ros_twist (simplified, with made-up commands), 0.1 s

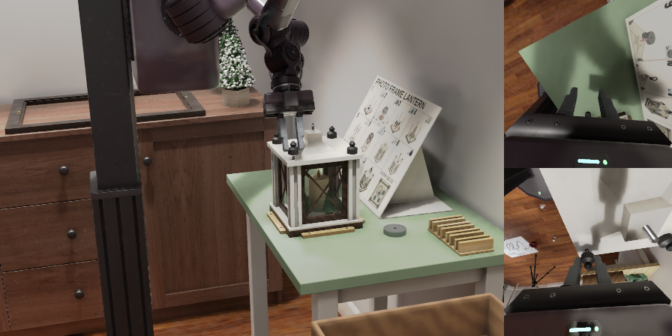R 286 -115 215, -4 -50 -87, 100 -8 0, 23. L 370 228 132, 0 0 -100, 89 -46 0, 38. Base. Camera -124 -1646 682, 19 93 -31, 98 -21 -4

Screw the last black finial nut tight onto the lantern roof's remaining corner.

right_twist: {linear: {x: -0.002, y: 0.002, z: -0.029}, angular: {x: 0.00, y: 0.00, z: 0.00}}
right_gripper: {position: 0.000}
left_twist: {linear: {x: 0.000, y: 0.000, z: 0.000}, angular: {x: 0.00, y: 0.00, z: 0.00}}
left_gripper: {position: 0.038}
cmd_vel: {linear: {x: 0.000, y: 0.000}, angular: {z: 0.00}}
